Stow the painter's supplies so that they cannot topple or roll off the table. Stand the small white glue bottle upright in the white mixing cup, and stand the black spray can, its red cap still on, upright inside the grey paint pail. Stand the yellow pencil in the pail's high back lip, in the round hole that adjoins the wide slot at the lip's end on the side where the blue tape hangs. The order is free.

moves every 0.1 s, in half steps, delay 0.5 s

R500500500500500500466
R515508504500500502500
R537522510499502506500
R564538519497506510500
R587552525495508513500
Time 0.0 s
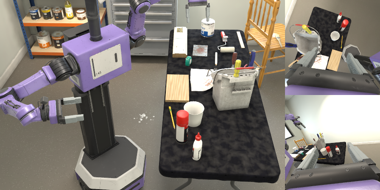C539 R420731518598507521520509402094e319754570 L561713666502590457400502499094e484679658

R600558529496508515500
R604562529496508515500
R604562529496508517500
R604562529496508517500
R604562531496510517500
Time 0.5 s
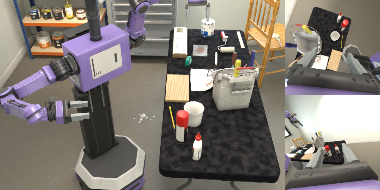C539 R428736520598511519518508402060e320753569 L561713666502590457400502499094e484679658

R604562531496510515500
R604562531496510515500
R604564529496508517500
R604562529496508517500
R603562527496508517500
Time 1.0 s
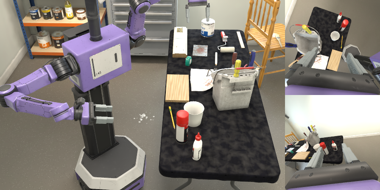C539 R452750527596524513511507401060e325744562 L561713666502590457400502498094e484679658

R602562529496510517500
R602562529498510516500
R604562529498510516500
R604562529498510516500
R604562529498510516500
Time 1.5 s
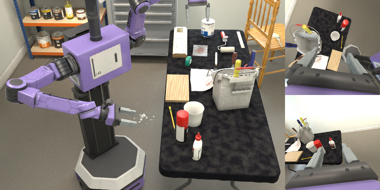C539 R477764534593536506504505400060e343728550 L561713666502590457400502498094e484679658

R602560529498508516500
R604560531498508516500
R604560531498508516500
R604560529498510516500
R602560529498510516500
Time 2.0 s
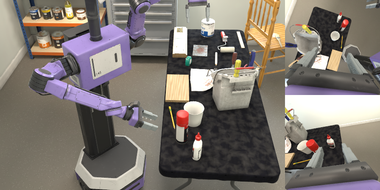C539 R503780541587550498496503400060e382711547 L561714666502590457400502498094e484679658

R594554528500510514500
R579544526499508512500
R554528518
R527512509
hold
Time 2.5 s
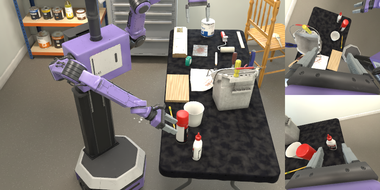C539 R527795547579561492489501401060e416711560 L561714666502590457400502498094e484679658

hold
hold
R502500500500500500495
R512508499
R524518497500500500495
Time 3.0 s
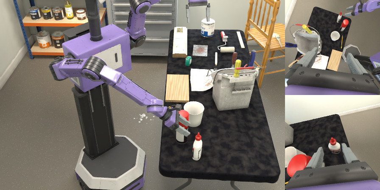C539 R538801551575565490486500401060e430716570 L561714666502590456400502498094e484679658

R536530496
R546538493
R549542493
R549542493
R542536496
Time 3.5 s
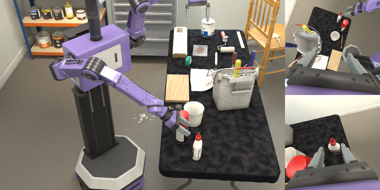C539 R540803551575565490486500401050e431718570 L561713666502590456400502499094e484679658

R534528496500500500497
R522518498
R514512499
R508506497
hold
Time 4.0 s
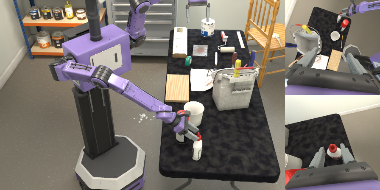C539 R551812549575565490486500401050e439734574 L561714666502590457400502498094e484679658

hold
R500500502500500500495
hold
hold
R498500500500500500495
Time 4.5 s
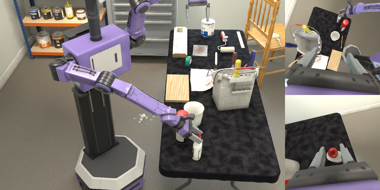C539 R554815549575565490486500401047e441741577 L561714666502590457400502499094e484679658

hold
R500500498500500500495
hold
R500500500500500500495
hold
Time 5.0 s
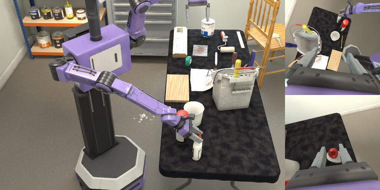C539 R554815549575565490486500401037e441741577 L561714666502590456400501499094e484679658

R498500500500500500495
hold
hold
R500500500
hold
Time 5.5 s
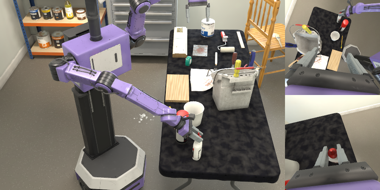C539 R554815549575565490486500401029e441742577 L561714666502590456400501499094e484679658

hold
R500476500
R500452504
R506418517498494498500
R508404539498488500500
R517402567500480500500
R522412590500474500500e495454511
R524426608500470498500
R522436614500470498500
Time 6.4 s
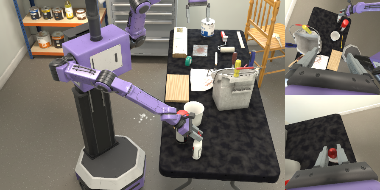C539 R554811549575565490486501401029e441738577 L561714666502590457400501499094e484679658

R515446621502468498500
R510454626502468500500
R502464629500470500500e499484512
R496472631500470500500e501490506
R488486632500470500500e500498500
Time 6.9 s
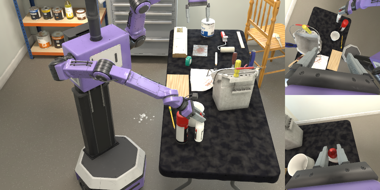C539 R558792564575566501502500400029e440725579 L561714666502590457400501499094e484679658

R485496626502470500500e504508500
R484504612502474498500e506512501
R488506590502478498500e506516501
R492504553e504512500
R496502523500494500500
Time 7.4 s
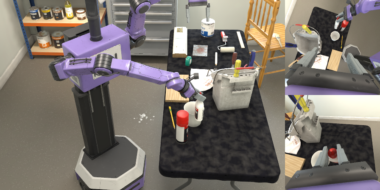C539 R560782594573566519526500403029e440720584 L561714666502590456400501499094e484679658

hold
R498498498
hold
R498500498
R498520500
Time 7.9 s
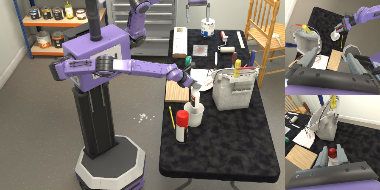C539 R558782618568565533544500410029e441723584 L561714666502590456400501499094e484679658

R498544500
R498572500
R500588498
R498598498e513568495
R498596498e509576493
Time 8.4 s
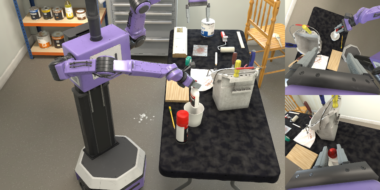C539 R558783618568565533544500410029e441723584 L561714666502590456400501499094e484679658

R498580500e506568495
R498562500e502552500
R498540500e502532502
R498524500e500520502
R498512500e500512500
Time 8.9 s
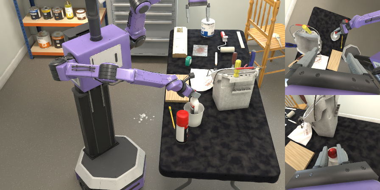C539 R558801617568565534544500410029e444732584 L561714666502590456400501499094e484679658

hold
hold
hold
R500498500500500500517
hold
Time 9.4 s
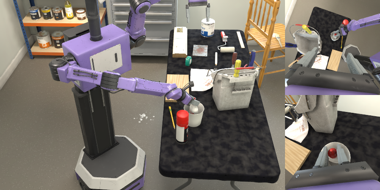C539 R558814618568565533544500410029e444745583 L561714666502590456400501499094e484679658

hold
R498500500
hold
hold
hold
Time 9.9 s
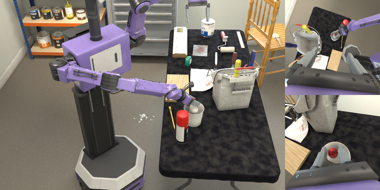C539 R558813617568565534544500410046e444745583 L561714666502590456400501499094e484678657

R489482495
R479462488
R464440482
R453430477
R445424474
R441424472e452404467
R432428469e444406470
R426434464e436414467
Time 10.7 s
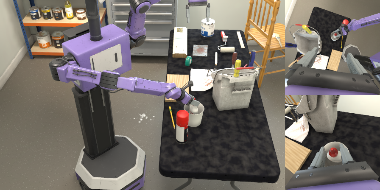C539 R556811617568565533544500410046e443741581 L561714666502590456400501499094e484678657

R417444457e427430458
R410456449500500502540e418446448
R405470440500500502540e411462443
R403482436500498502533e405476440
R400488432500498500500
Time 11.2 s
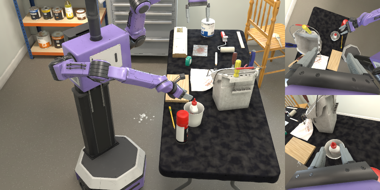C539 R542792610568565533544500410046e431715571 L561714666502590456400501499094e484679658

R400490432
R400492432
R398492433
R398492431
R400492430
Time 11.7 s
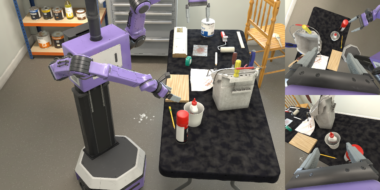C539 R520784597568565533544500410094e410706559 L561714666502590456400501499094e484679658

R400494430e377530475
R402494434e377536483
R413494441
R431494453
R459498472
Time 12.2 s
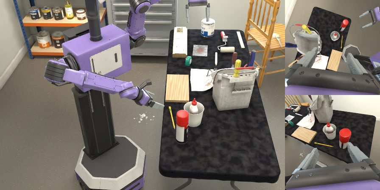C539 R499782583569565533544499410094e389706551 L561714666502590456400501499094e484679658

hold
R498502496
hold
hold
hold
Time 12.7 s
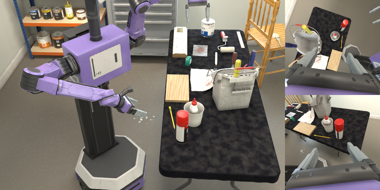C539 R478780569569565533544499410094e363713548 L561713666502590456400502499094e484679658

hold
L502502500
L507512491498500502500
L516528478496500504500e508500501
L526552459492500505500e515500504
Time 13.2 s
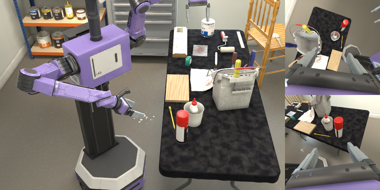C539 R476780567568565533544500410094e360714548 L561714666502590456400501499094e484679658

L534574442491500507500e521500506
L538598423489500509500e529502507
L535620410489498511500e533504509
L527638397489500511500e537506508
L512652386491500509500e539508508
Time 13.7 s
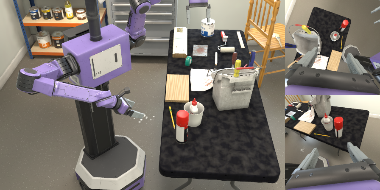C539 R476780567568565533544500410094e360713548 L563717664500589455400500498094e486679658

L493658380493502507500e539508510
L471658376496506504500e537508510
L449650377498508500500e538508512
L431636379500510498500e534508512
L417618386499512494500e532508513
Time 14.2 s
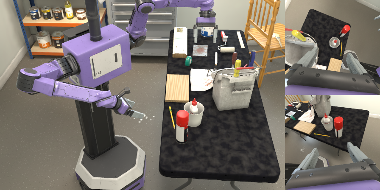C539 R476780567568565533544500410094e360714548 L570739646494585448400492499094e492680659

L410596395499516492500e530508513
L410574407497516488500e526508513
L415554419497516488500e524506514
L424536434497514488500e519504512
L438520448497510490500e515504510
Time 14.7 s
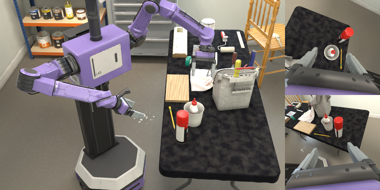C539 R476780567568565533544500410094e360713548 L562775618488584446401488504094e501682661

L454512465495508492500e511502509
L472504479e507502507
L487502491498502498500
hold
hold
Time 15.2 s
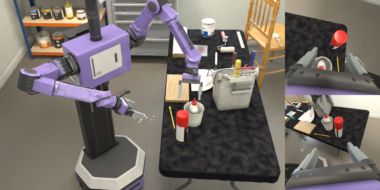C539 R476780567568565533544500410094e361713548 L543792597488584447401496516094e507684664

L500502498500500500494
L499514492
L498532484
L497550476
L495564468
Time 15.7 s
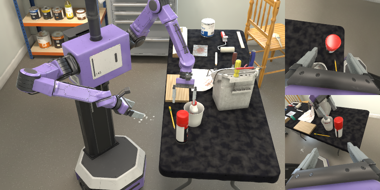C539 R476780567568565533544500410094e360713548 L536793592489583445402500520094e508684665

L494570466
L494570466
L495562470
L495552474
L496536482
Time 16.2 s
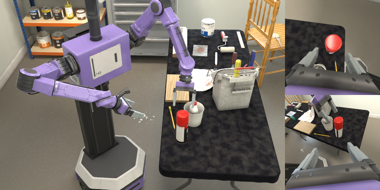C539 R476780567568565533544500410094e360713548 L536798590489583446402500520088e512687662

L497522488
L499510494
hold
L500500500
L500500500500500500460
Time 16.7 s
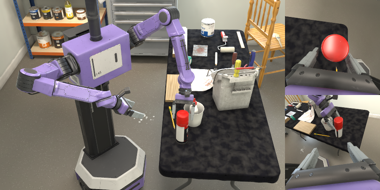C539 R476780567568565533544500410094e360713548 L534815582489583446402500520088e522700655

L498500500500500500460
L500500500500500500460
L500500500500500500460
L500500500500500500490
L500500500500500500490
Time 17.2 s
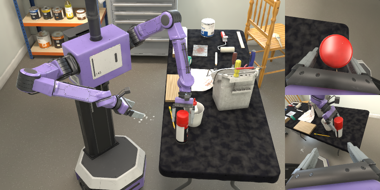C539 R476780567568565533544500410094e360713548 L534817581489583446402500520088e523702655

L500500500500500500490
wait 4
L500476500
L500452502
L505418510500496500500
L506406519500490500500
L506426517
L503464510
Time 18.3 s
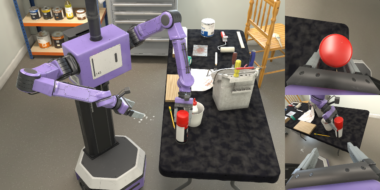C539 R476780567568565533544500410094e360713548 L534817581489583446402500520065e523702655

hold
hold
L500498500498500500500
hold
hold
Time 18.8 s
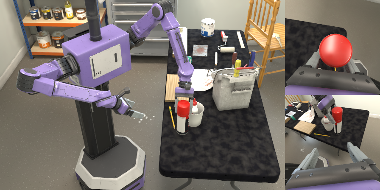C539 R476780568568565533544500410094e360713548 L535801583491584446401500515065e512689658

hold
hold
L496498500500506500500
L492496501500512500500
L486496501498518500500
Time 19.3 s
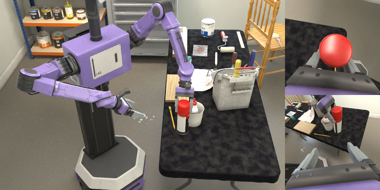C539 R476780567568565533544500410094e360713548 L535801583491583445401500515065e512690658

L482496502498524500500
L476496503498532500500
L472496505500540500500
L469496507500546500500
L467494508500552500500
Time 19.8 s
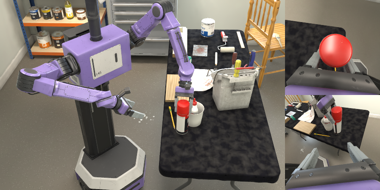C539 R476780567568565533544500410094e360713548 L534801583488583446402500522065e512690658

L463492510498560500500e500510486
L459492512498566498500
L458490517498572498500
L456488519500580500500
L456486521500588500500e497518468
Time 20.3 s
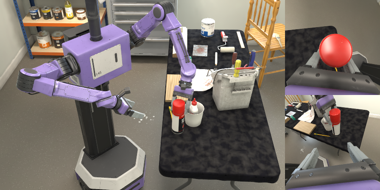C539 R476780567568565533544500410094e360713548 L528800584471583453415500552065e514691657

L456486525500598500500e488520461
L457482531498608500500e483520458
L458478537498626500500e479520458
L465476546498648500500e467518451
L477474547500664500500e448512449
